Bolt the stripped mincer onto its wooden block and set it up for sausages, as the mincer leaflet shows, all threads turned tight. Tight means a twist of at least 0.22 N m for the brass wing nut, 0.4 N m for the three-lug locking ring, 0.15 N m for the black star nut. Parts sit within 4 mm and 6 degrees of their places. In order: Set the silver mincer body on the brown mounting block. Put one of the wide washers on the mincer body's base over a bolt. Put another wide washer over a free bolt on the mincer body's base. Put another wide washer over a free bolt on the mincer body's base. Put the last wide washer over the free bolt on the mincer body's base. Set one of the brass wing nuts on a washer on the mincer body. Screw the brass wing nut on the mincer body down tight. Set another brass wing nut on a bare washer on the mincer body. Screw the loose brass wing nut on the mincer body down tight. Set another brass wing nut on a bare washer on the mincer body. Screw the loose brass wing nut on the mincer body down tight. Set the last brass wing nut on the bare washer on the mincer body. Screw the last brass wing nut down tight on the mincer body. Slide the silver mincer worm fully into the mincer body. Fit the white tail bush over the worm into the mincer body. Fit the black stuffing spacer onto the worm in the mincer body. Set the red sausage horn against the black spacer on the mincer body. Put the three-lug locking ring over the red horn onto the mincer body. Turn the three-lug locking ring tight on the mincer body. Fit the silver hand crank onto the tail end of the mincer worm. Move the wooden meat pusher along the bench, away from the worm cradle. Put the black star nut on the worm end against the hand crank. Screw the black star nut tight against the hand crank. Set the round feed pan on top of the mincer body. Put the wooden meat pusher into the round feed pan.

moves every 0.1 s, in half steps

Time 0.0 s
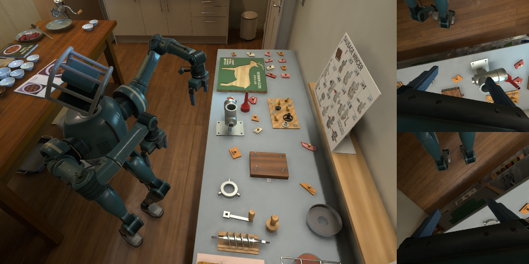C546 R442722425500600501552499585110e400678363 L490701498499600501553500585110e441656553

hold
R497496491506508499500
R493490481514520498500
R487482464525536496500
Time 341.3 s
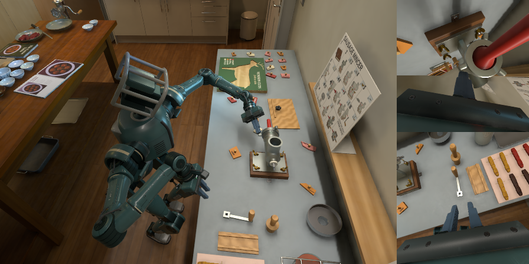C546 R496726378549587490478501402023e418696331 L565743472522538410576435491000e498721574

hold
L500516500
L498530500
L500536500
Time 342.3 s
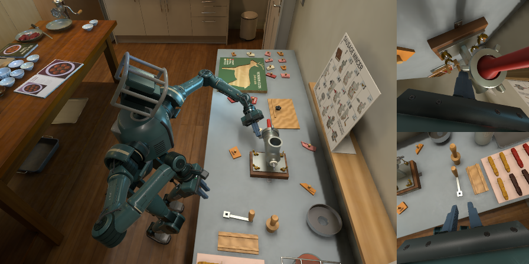C546 R496726378549586490478501402023e418696331 L565749472522537410575435492000e499723573

R504504501496490501532 L499496508
R508510501490478502500 L497484520504502501500
R510516499483466504500 L497474544505504495500
R510520499477456505500 L495480560509508491500
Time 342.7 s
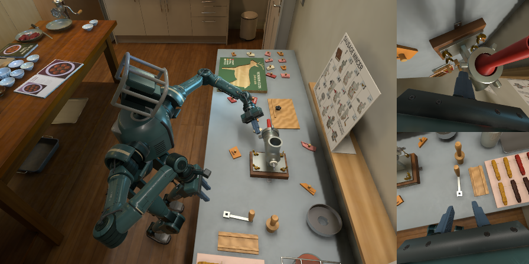C546 R497728378549587491492494400046e419696331 L565746477521539410575434489000e496722575

R512524500475450506500 L484488550521514483500
R514524502475448506500 L474494526530522474500
R514526500475450506500 L468496513535528469500
R514526500475448506500 L468496513535530467500
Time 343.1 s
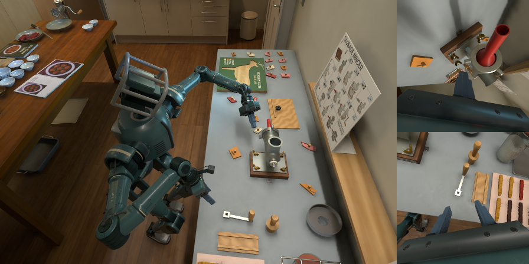C546 R500733378548587492529476408055e421699331 L560744484516552416559427466000e493719578

R514524500473448506500e508502501 L468496513535528467500
R512524500473448506500e508500501 L468496513535528469500
R512522500475450506500e510502501 L468494513535528469500
R514524500475450506500e510506499 L470494514535528469500
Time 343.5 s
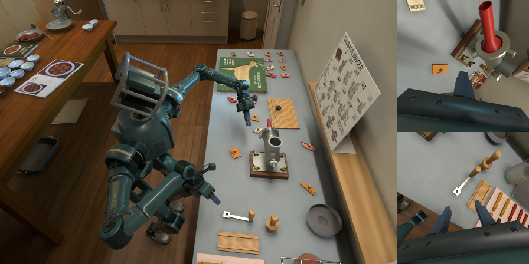C546 R503738378547588493562462431055e423699331 L553743487514569429531429437000e492717579

R514524502475448506500e510506499 L470494514535528469500
R512526502475448506500e512504502 L472494514535528469500
R512524500475448506500 L472494514535528469500
R514524500475448506500 L471494516535528467500
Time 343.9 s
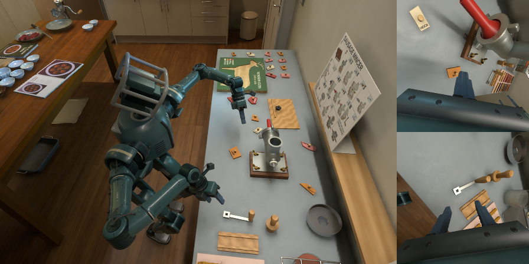C546 R506743379545589494583455468055e425700331 L547742491520581445500444417000e492715579

R514524500475450506500 L471494516535528469500
R512524500475450506500 L472492514535526469500
R512524498475448504500 L472492514535528469500
R512526500475448506500 L474490514535528469500e498490500
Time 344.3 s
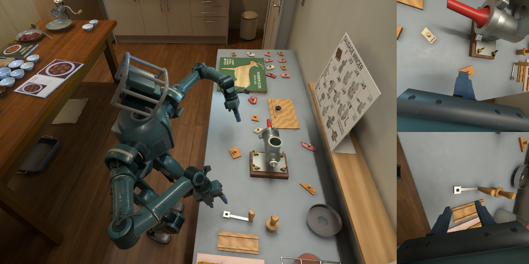C546 R509748378544590494590457510055e428702332 L541740494531587462472471409000e492714579

R514524500473450506500 L478490513530524472500e498490500
R514524500473448506500 L480492511528520476500e498494500
R512524498475448506500 L485496508521516481500
R512524500475448506500e514498504 L489494504514512488500
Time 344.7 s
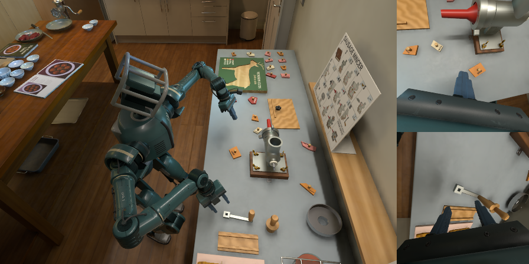C546 R512754378542590493580467550055e432702333 L537739496542587474454496411000e492713579

R514524500475448506500e517494507 L493498503507506495500
R514524500475450506500 L498500502502502498500
R514524498475450506500
R512522498475450506500
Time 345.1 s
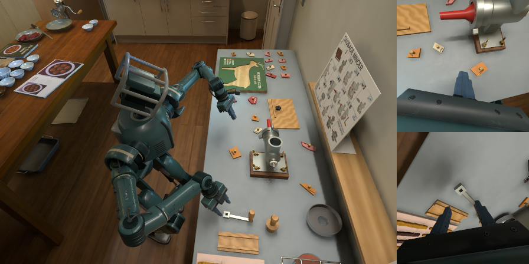C546 R515759378541591491556482581055e435702334 L536738497544587476452500412000e491712579

R512522500477452505500
R510520499479458503500
R508514499483468504500
R506508499490480502500
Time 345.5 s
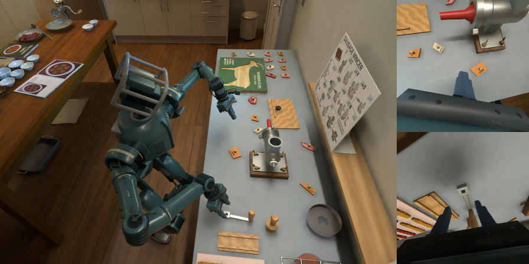C546 R517763378541591490529497596055e438703335 L536738497544587476452500412000e492712579

R504506501494490501500
hold
hold
hold
hold
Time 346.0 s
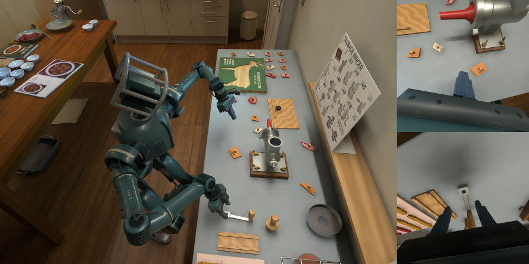C546 R518764378541590489525500597055e439703335 L536738497544587476452500412000e492712579

R501516504
R503536509502500500500
R503550509
R503552505
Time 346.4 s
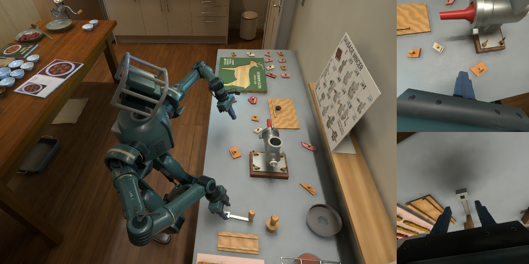C546 R518770379541591490525499597055e441706335 L536738497544587476452500412000e492712579

R502548502e512514504
R500540502
R500522500
hold
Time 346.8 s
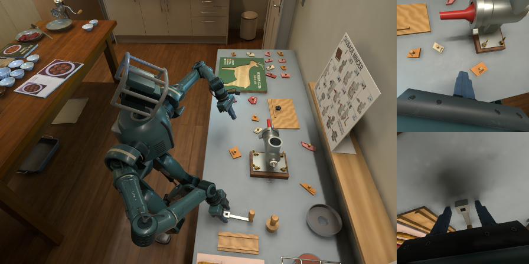C546 R518778380541591490525499597055e442708336 L536738497544587476452500412000e492712579

hold
R500498500500498500460
R500498500500498500460
R500500500500500500460
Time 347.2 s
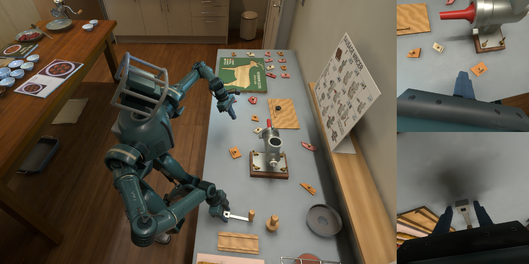C546 R518778380541591490524499597044e442708336 L536738497544587476452500412000e492712579

R500500502500500500460
R500500502500500500465
R500500500
hold
hold
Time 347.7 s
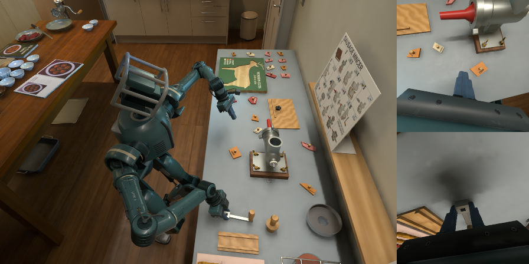C546 R518778380541591490524499597028e442708336 L536738497544587476452500412000e492712579

R500480500
R498456500504504503500
R496430497514512504500
R493420493523522507500
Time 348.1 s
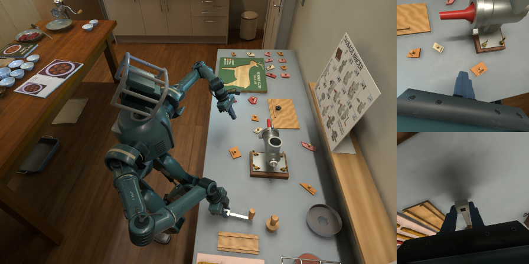C546 R518771380538592493528496596028e440705335 L536738497544587476452500412000e491712579

R491424491531528511500
R489436492535532511500
R489444492537534512500
R489444492539534512500
